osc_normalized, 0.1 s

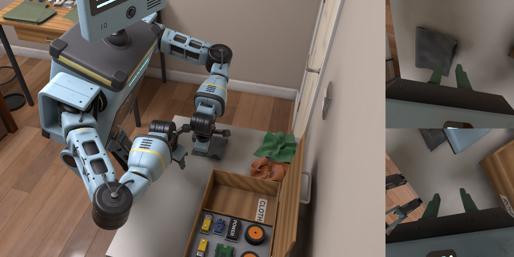R 321 -131 114, 8 25 -97, 94 -34 -1, 48. L 398 11 58, 1 30 -95, 0 -95 -30, 30. Base. Camera 643 -932 1096, -22 69 -69, 96 29 -2

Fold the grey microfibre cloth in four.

[0.000, 0.000, 0.000, 0.000, 0.000, 0.000, 0.13, -0.008, 0.027, 0.057, -0.087, -0.003, -0.001, 0.46, 0.000, 0.000, 0.000]
